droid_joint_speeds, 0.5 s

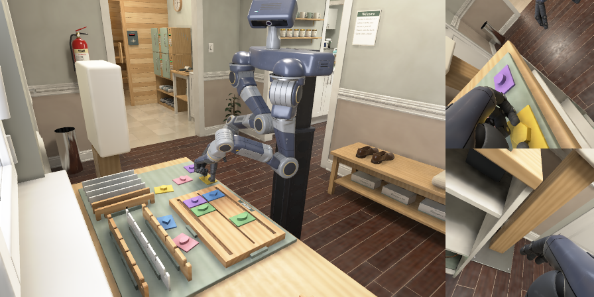R joints 84 -50 -3 122 36 -70 -94, 211 -240 786, 0 0 -100, 100 0 0, 96, tips 15 -12 123, 21 106 124, 4 106 125, -13 107 122, -28 104 102. L joints 38 -1 -36 115 34 -97 -71, 359 109 876, 11 3 -99, -24 97 0, 13, tips 17 -26 107, 18 -65 108, 6 -43 74, -10 -41 66, -21 -39 60. Torso joints 623. Base. Camera 656 1145 1448, -31 -87 -37, -94 33 1

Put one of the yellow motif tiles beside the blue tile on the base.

[0.00, 0.00, 0.00, 0.00, 0.00, 0.00, 0.00, 0.00, 0.000, 0.000, 0.000, 0.000, 0.000, 0.000, 0.000, 0.000, 0.000, 0.000, 0.000, 0.000, 0.000, 0.000, 0.000, 0.00, 0.00, 0.00, 0.00, 0.00, 0.00, 0.00, 0.91, 0.000, 0.000, -0.002, 0.000, 0.012, -0.001, 0.000, 0.000, -0.010, -0.002, 0.000, -0.010, -0.001, 0.000, -0.008, 0.000, 0.000, 0.000, 0.000]
